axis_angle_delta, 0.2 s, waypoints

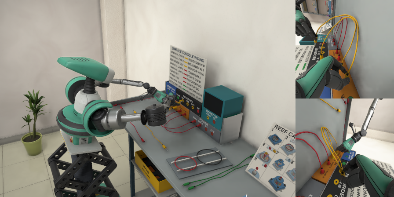R 649 -59 153, 86 9 -50, -11 99 -1, 2, tips 15 36 124, 15 60 126, 7 45 62, -10 43 56, -22 42 51. L 704 149 39, 71 -1 -70, 2 100 0, 3, tips 15 -34 124, 16 -59 126, 7 -45 62, -10 -43 56, -22 -42 51. Base. Camera -276 -1354 948, 43 79 -43, 88 -47 0

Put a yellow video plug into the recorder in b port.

right position: 0.0 0.0 0.0; rotation: -0.33 0.93 0.19 0.1; gripper: 0.0; thumb: 0.0 1.0 -0.3; index: 0.1 -1.0 -0.3; middle: 0.0 0.0 0.0; ring: 0.0 -0.1 0.0; little: 0.1 -0.1 0.1
left position: 0.3 0.0 0.1; rotation: 0.42 -0.79 0.45 0.1; gripper: 0.0; thumb: 0.1 -1.0 -0.3; index: 0.1 1.0 -0.3; middle: 0.0 0.0 0.1; ring: 0.0 0.0 0.0; little: 0.0 0.0 0.0
base: 0.0 0.0 0.0
